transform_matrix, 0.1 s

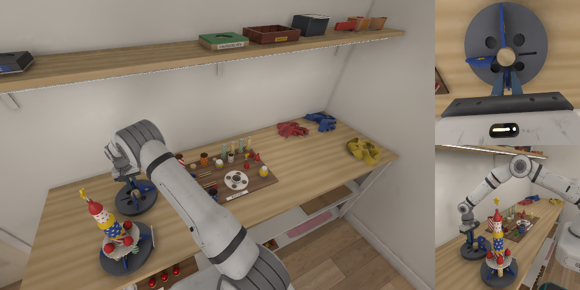R 672 262 849, 0 0 -100, 2 100 0, 14. Camera 0 115 1586, 68 -31 -66, -42 -91 0
matrix: -1.000 0.018 -0.003 0.672 0.018 1.000 -0.003 0.262 0.003 -0.003 -1.000 0.849; gripper: 0.014

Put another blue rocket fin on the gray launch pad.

matrix: -1.000 0.018 -0.005 0.672 0.018 1.000 -0.002 0.262 0.005 -0.002 -1.000 0.849; gripper: 0.019
